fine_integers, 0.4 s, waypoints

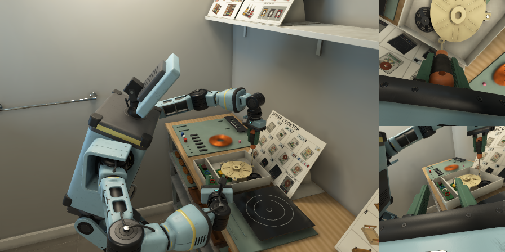R 442 -196 205, 1 100 -1, 100 -1 1, 50. L 645 147 188, 0 0 -100, -60 80 0, 33. Base. Camera 395 -1115 855, -5 91 -42, 100 3 -4
44151,-19589,20494,-12232,-12188,-12167,5027,64548,14723,18777,9917,-29764,24,3258,0,0,0

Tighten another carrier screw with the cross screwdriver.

44195,-19603,20499,-12234,-12183,-12167,5027,64628,14788,19614,10892,-29500,-11,17,7,8,0
